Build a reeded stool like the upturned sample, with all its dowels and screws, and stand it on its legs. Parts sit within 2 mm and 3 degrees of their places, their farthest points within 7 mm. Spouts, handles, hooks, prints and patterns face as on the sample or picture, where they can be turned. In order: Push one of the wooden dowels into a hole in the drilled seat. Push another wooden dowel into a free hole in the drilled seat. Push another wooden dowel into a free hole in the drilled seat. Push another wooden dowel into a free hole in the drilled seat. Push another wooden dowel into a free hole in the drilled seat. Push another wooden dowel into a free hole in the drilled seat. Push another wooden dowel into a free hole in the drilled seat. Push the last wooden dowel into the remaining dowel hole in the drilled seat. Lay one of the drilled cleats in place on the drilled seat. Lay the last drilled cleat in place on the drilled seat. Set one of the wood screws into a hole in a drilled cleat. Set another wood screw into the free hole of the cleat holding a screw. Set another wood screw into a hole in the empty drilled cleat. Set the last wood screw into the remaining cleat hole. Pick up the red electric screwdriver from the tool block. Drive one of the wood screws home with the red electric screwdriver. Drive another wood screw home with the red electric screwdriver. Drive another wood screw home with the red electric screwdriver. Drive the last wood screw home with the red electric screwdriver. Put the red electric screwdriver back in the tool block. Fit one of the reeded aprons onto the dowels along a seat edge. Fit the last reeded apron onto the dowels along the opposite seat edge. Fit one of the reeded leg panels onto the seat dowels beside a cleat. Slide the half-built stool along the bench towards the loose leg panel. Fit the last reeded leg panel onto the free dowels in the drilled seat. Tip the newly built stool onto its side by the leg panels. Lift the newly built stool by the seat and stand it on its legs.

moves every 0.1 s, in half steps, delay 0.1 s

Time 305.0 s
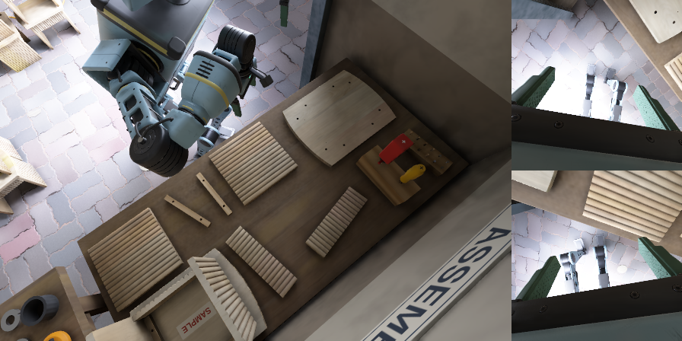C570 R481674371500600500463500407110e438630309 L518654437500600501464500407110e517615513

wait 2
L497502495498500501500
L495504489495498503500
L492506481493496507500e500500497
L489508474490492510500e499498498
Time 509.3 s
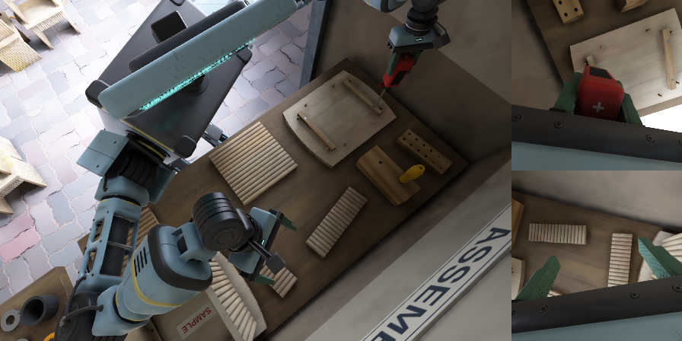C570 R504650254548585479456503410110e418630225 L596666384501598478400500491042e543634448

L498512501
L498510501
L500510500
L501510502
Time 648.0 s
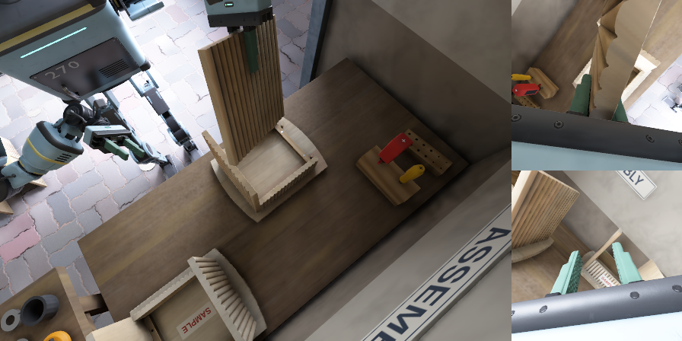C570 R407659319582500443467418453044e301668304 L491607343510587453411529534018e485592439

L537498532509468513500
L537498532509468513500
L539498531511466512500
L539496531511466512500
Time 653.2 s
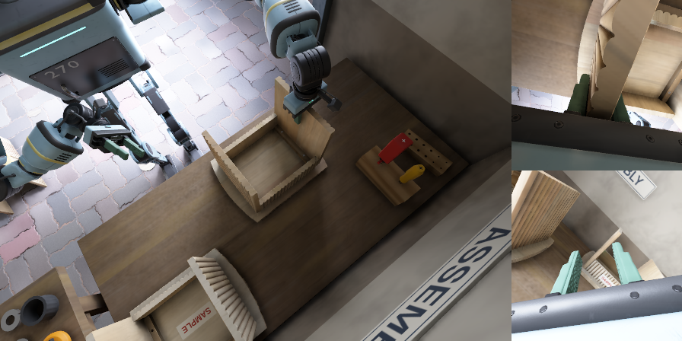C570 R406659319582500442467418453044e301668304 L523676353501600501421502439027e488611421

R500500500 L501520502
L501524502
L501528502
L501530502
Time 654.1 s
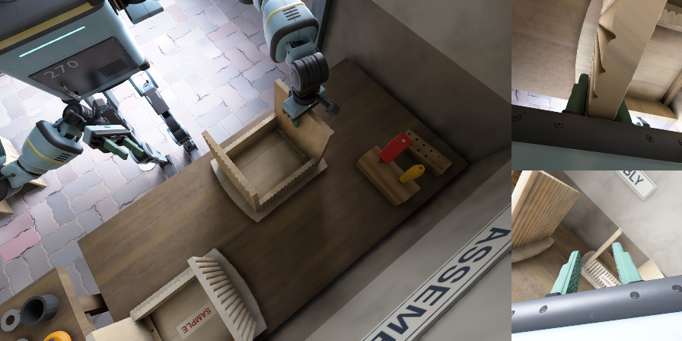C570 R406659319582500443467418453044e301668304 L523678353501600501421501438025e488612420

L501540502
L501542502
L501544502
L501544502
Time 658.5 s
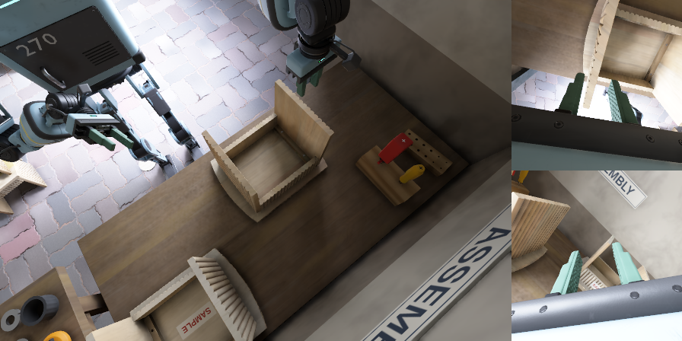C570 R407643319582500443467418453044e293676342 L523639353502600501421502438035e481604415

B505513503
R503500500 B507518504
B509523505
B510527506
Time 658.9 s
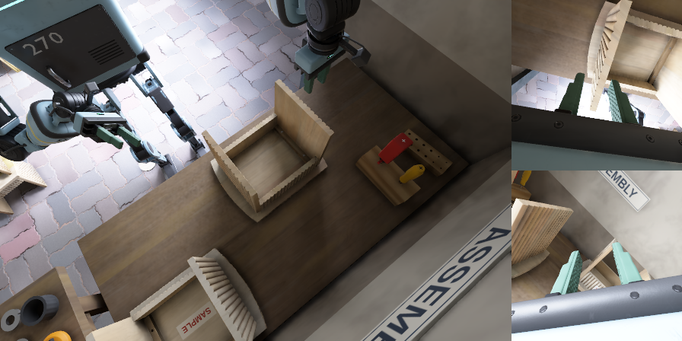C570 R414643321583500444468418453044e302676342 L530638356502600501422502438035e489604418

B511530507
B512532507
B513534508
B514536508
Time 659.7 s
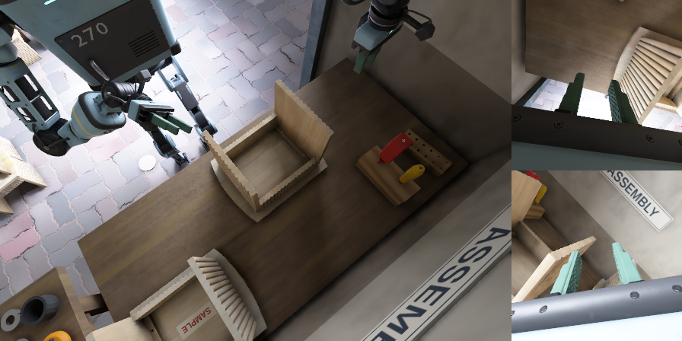C570 R450643330585500448470418451044e337676346 L564639371501600501425502434035e521604431

B512532507
B511530507
B510526506
B508522505
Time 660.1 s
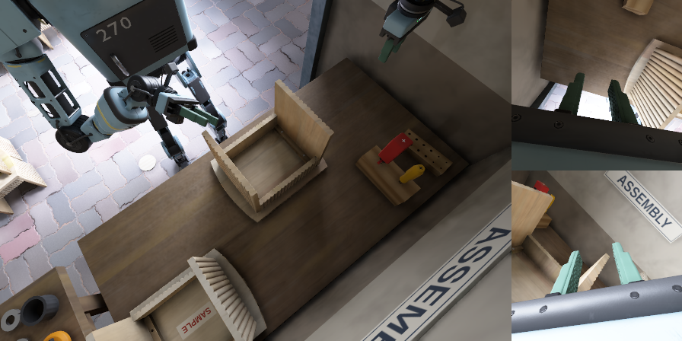C570 R466643335586500449471418451044e352676349 L580639378501600501426502432035e534604437

B506518504
B505513503
B503508502
hold
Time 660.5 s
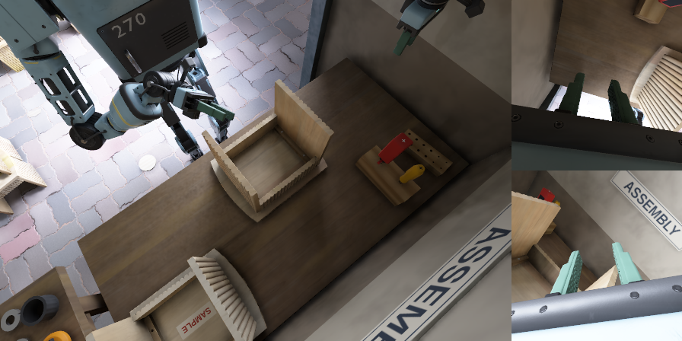C570 R475643338587500450472418450044e359676350 L588639382501600501427501432035e540604440

hold
hold
R498504504495502506514 L477498499499492496524
R499510508486504512500 L454500498500484493500
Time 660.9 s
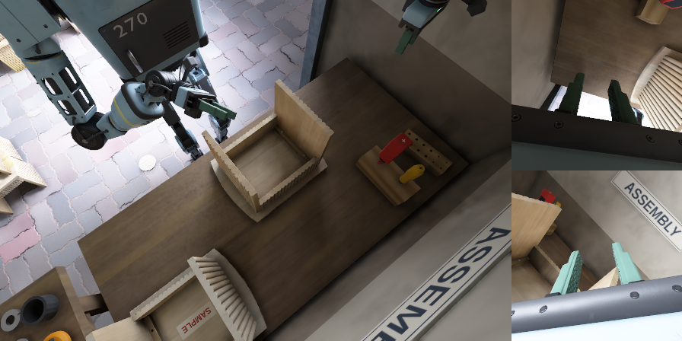C570 R474643338587500450472418451045e359676350 L587638382502600501428502431035e540605442

R495514511480506517500 L434502500499478488500e508522553
R494516512478506521500 L418502499497472485500e507512559
R492516513477508523500 L408510501493470483500e506514557
R493518515474508526500 L402520503492470481500
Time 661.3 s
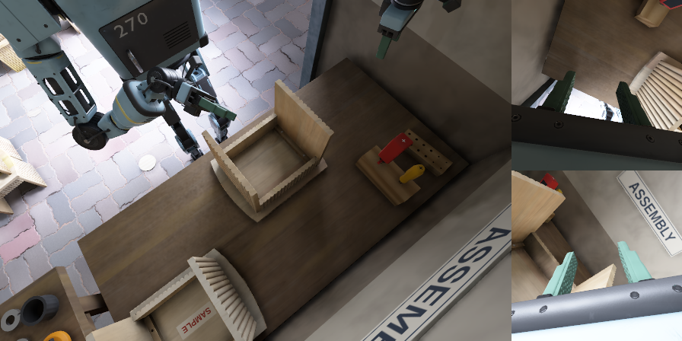C570 R473646340584504446482408465058e361676350 L572639382512599500442508419059e542609454

R493518515472506527500 L404534509491472480500
R490516514474506526500 L406540512487474478500
R488516514474506526500 L410550514486478476500
R489514515472504527500 L414558517484482474500
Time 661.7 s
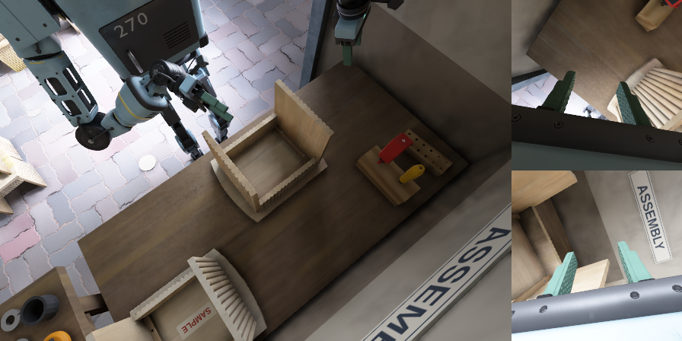C570 R471650344580509441500401484058e363676349 L551647385530595496461508408059e542615462

R489514512472504527500 L419564518483484473500
R489514512474504526500e510494493 L423566520482488471500
R488514511474504526500 L429570521479492471500
R485514510472504527500 L435570519479496471500
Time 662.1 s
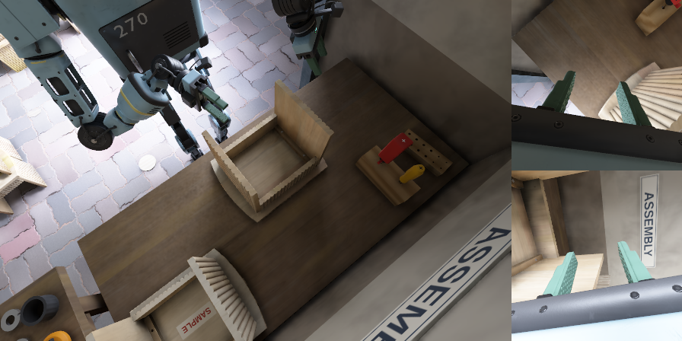C570 R469653346576512436519402505058e364675348 L534660389551585488472503404059e540624465

R485516510472504527500 L439570518479500471500
R485514510472504527500 L445566516480502468500e480556492
R484516509472502527500 L450562513480506468500e475558493
R483518507474502526500 L455558509480508468500e469564497
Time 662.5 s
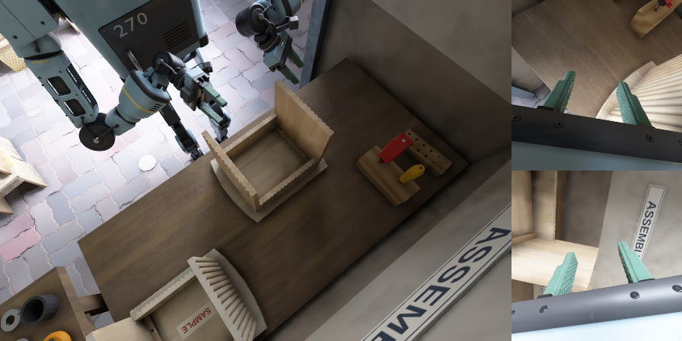C570 R466657349571513431539411524058e365674348 L521675393568568475471494405059e535636464

R483520504473504524500 L459554507481512469500e470560499
R483520504471504525500 L462546505481514469500e473550497
R482522503471502525500 L466540500482516471500e473544497
R481524501470502523500 L468534496484518470500e469542507
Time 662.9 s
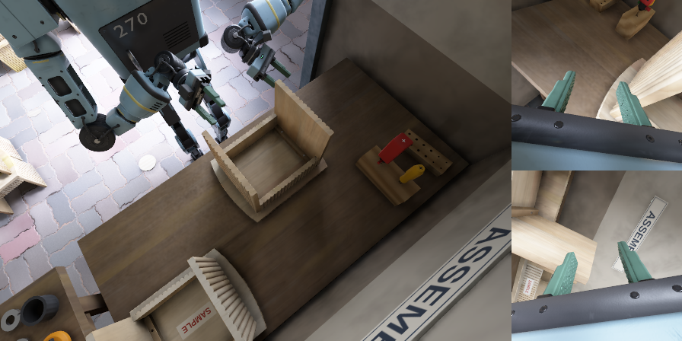C570 R462661350567512427556427540058e364674347 L512687395578547459460488409059e529648464

R480530499470504523500 L470526492485522472500e466542521
R480532499471504521500 L473520490487522470500e468538527
R480534497471504521500 L478512486488522472500e474528526
R480536492469504522500 L481502479490524475500e482516520
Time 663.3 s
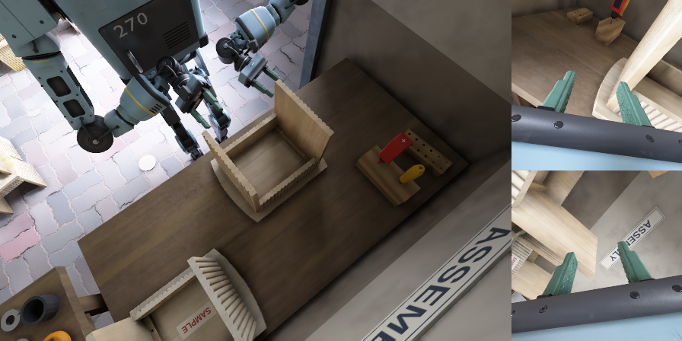C570 R458667350564506424567448553058e362673346 L506692393578525443444489418059e522656468

R479544491468504520500 L483498475492524479500e494506512
R479548491467504519500 L484494477493524480500
R479552488467504516500 L487490478495522482500
R479556483466504514500 L491488480496520483500
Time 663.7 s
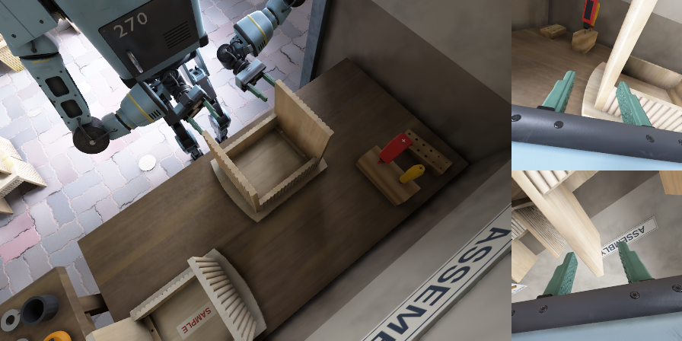C570 R453677348561496421575473560058e358673345 L502691388569509429429494430059e521656470

R480558482468504513500 L492488481497516485500
R483556483471504511500e500500500 L494492485496512488500
R486546488476504507500 L496496491498508494500
R490532490483502504500 L499498496
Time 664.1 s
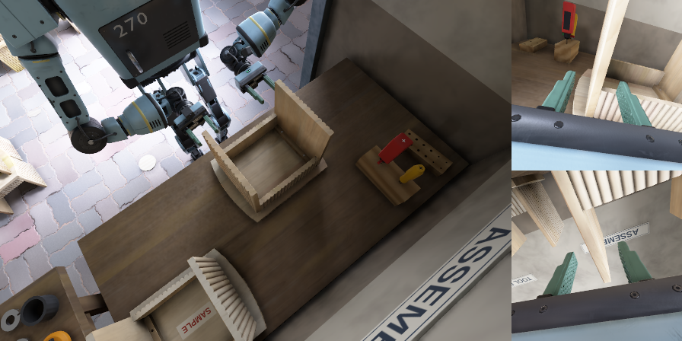C570 R449689344560483422579495562058e357673345 L500689384562500421421500438059e522655469

R495518493492500503500
R498508497497500502500
hold
hold
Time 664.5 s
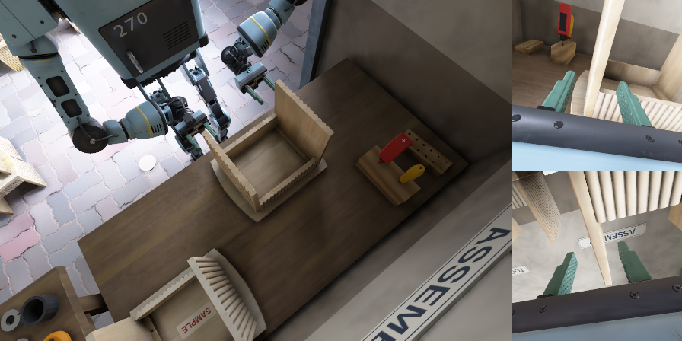C570 R448693343560479423579500561058e357674345 L500689384561500421421500439059e523655469

hold
hold
hold
R503500500 L500498500
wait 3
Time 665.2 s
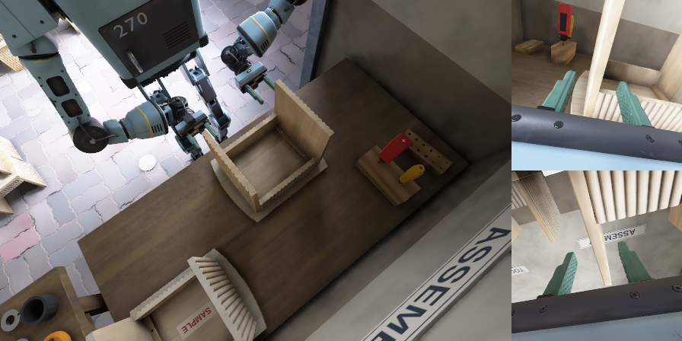C570 R448693343560479423579500561058e357674346 L500689384561500421421500439059e523655469

R509494481 L511500480
R521490463 L522498462
R530488452 L528498453500498500500e508494473
R533490453500498500500 L531500454e508494470
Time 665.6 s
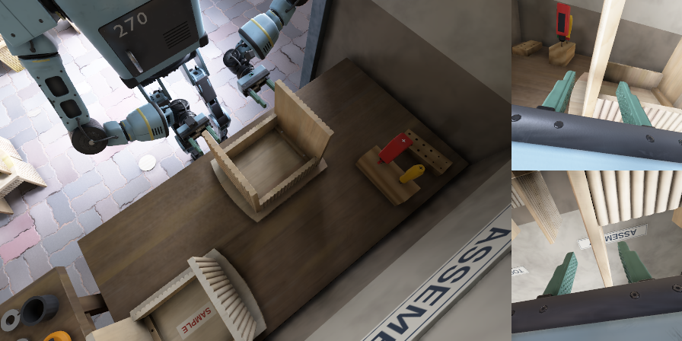C570 R452691336560479423579500561058e359672343 L504689378562500421421500438059e523654465

R532490458 L532500458
R528490463 L529500465
R527488466 L527498466
R527492466 L527500466
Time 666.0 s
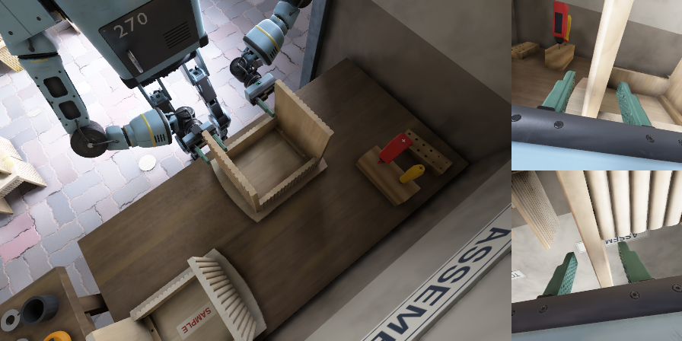C570 R458689328561479423579500562058e362670339 L510689369562500421421500438059e525653461

R525492470e520488486 L524500468
R522492475 L520498473
R511496485 L512500486
hold
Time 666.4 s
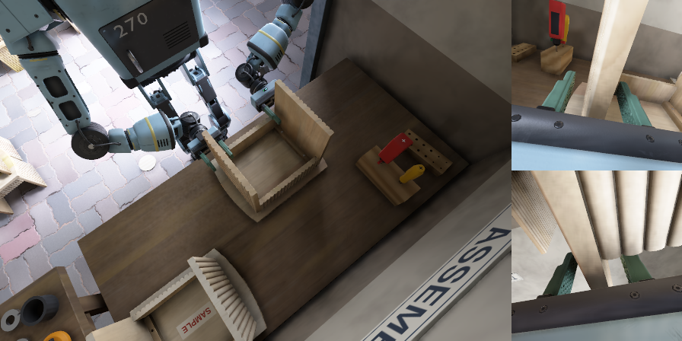C570 R463687322561479423579500562058e365668337 L515689363562500421421500438059e525653459

L500500500
R500500500500500500460 L500500500500500500460
R500500500500500500460 L500500500500500500460
R500500500500500500460 L500500500500500500460
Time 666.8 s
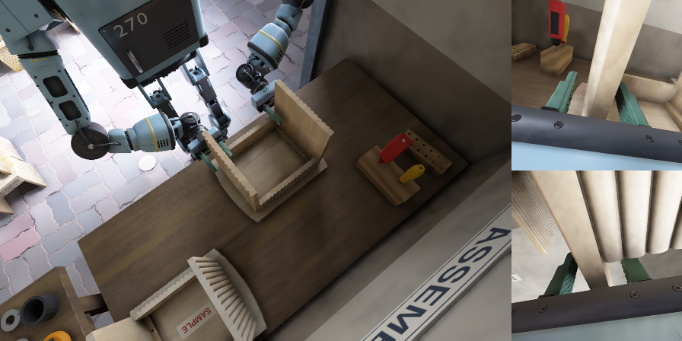C570 R463687322561479423579500562041e365668337 L515689363562500421421500438039e525653459

R500500500500500500460 L500500500500500500461
R500500500
hold
hold
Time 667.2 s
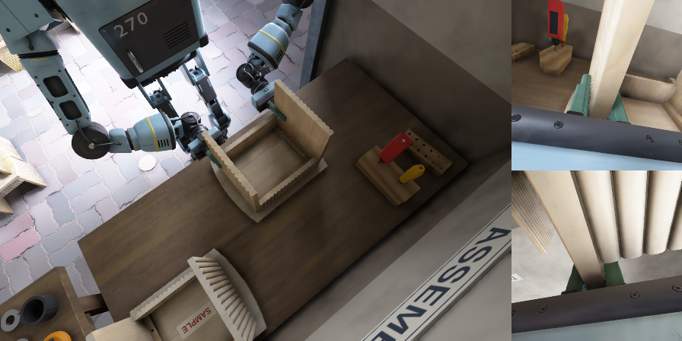C570 R463687322560479423579500562018e365668337 L515689363561500421421500439018e525652459

hold
R504490495505498504500 L504490495504498502500
R509482489509498506500 L509480489509498506500e514480495
R513470481514500510500 L516470481514498510500e521470492
R517464476516500513500 L520464476516498513500
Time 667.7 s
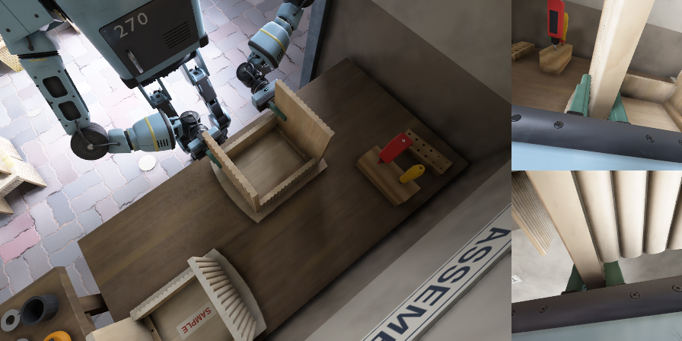C570 R464685321561485422579500562018e364666335 L516687362561505421421500439018e528649459

R523458469519500513500 L524458471518498515500
R528452463521500517500 L529450465521498517500
R531450461523500518500 L532446463523498518500
R530446462521500517500e520460466 L531442464521498517500
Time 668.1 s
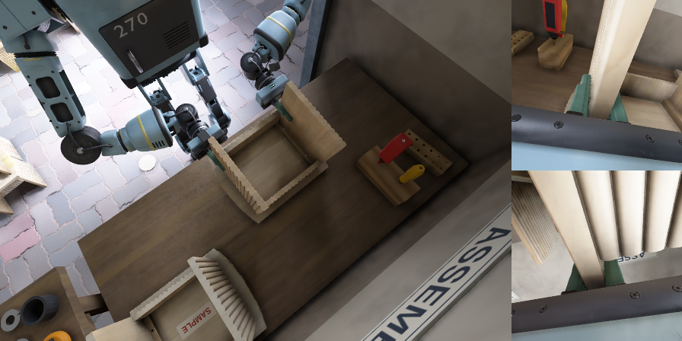C570 R469677315562506421579500562018e365660329 L520679356559527424421500439018e533640457

R523446469521500517500e521460468 L524442471521498517500
R515444480521500517500e521462471 L516440481519498516500
R505446494520500515500e520466476 L505440494519500516500e517452483
R495448503520500515500e518468480 L498442504519500516500e515452487
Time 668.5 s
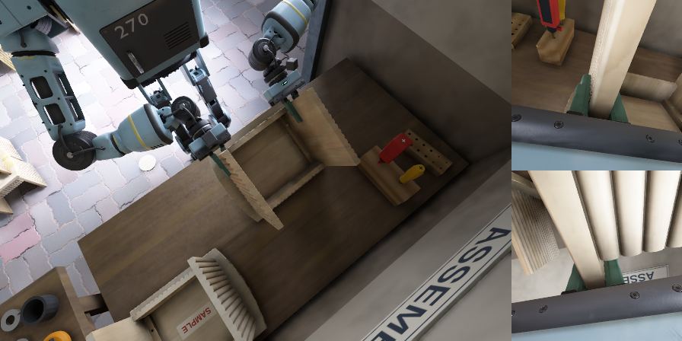C570 R474668308559532426579500562018e370652322 L525670350553551432421500438018e538630452

R488456514519500516500e514472485 L488450514519500516500e510458490
R482466520519500516500e512478489 L482462520519500516500e508466494
R478476525520500515500e511484492 L478470525519500516500e507472495
R476480529520500518500 L476476529520500518500e505476497
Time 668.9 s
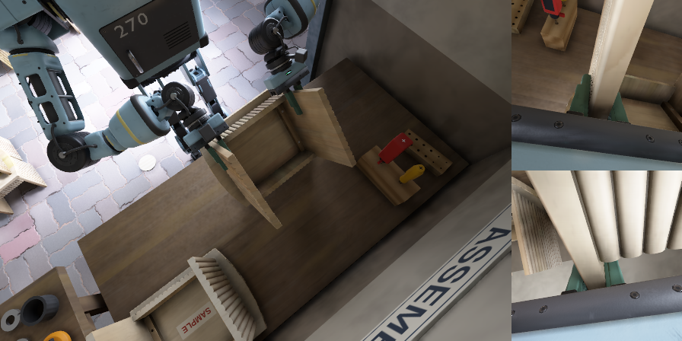C570 R471661311552554434579500562018e373647319 L523662354544570444421501438018e539622450

R476488529520500518500 L476482529520500518500e505480497
R478492525521500517500 L478486525520500518500e503482493
R482502520523500518500 L482496520521500519500e500488490
R488504514521500519500 L486500512521500519500e500490486
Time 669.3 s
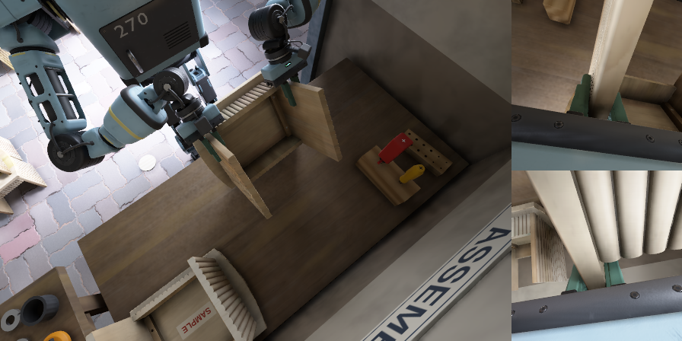C570 R467660317543572446579499562018e377645319 L518661360533585460421501438018e540618448

R496512505523500518500 L497506502521500519500e499494481
R505518494524500520500 L504510492521500519500
R516518481524498520500 L515512480522500521500
R520518473522498521500 L521514471522500521500
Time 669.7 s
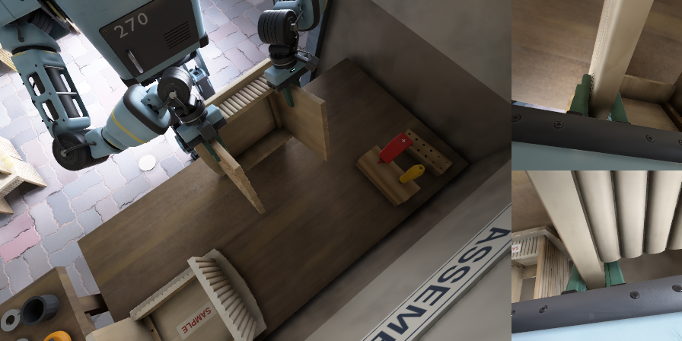C570 R467664317532586460579499562018e382644319 L519665359520595476421502438018e539618441

R522518472521500519500 L523514469518500519500
R520516476520498518500 L519510472517500517500
R517516479518498515500 L516508477515498514500
R515516482516498513500 L514508478512498514500
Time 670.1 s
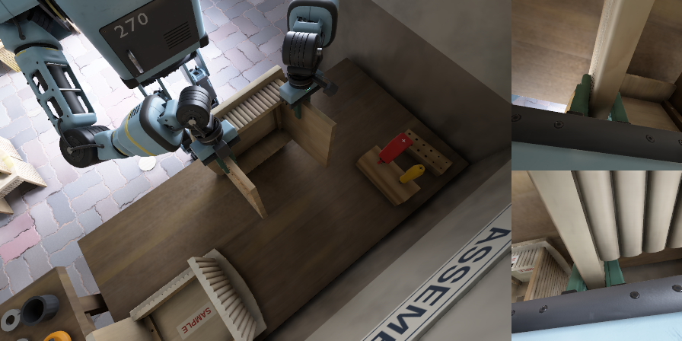C570 R473669310521594474579500561018e389640320 L524670352508599491421501439018e536619432

R513516484515498511500 L512508479511500512500
R512516486512498511500 L512508482510500510500
R509514489511498509500 L508508484509498509500
R508514490510500508500 L508508487506498508500
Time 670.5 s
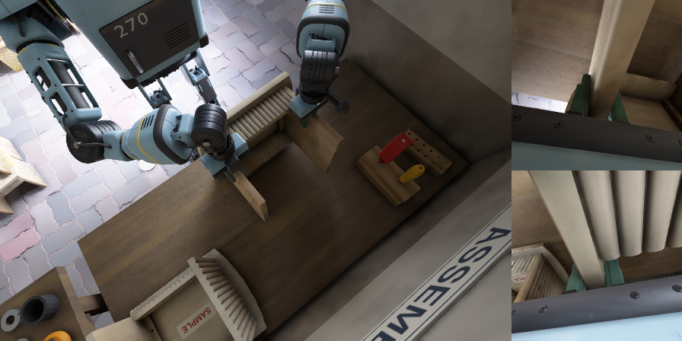C570 R476672305513598483579500562018e395636322 L527673348501600501421501439018e532620424

R507512493510498508500 L508506487506498508500
R507512493510498508500 L506506488506500508500
R504512495507498507500 L505506489505500507500
R503510498506500505500 L503504493503500505500
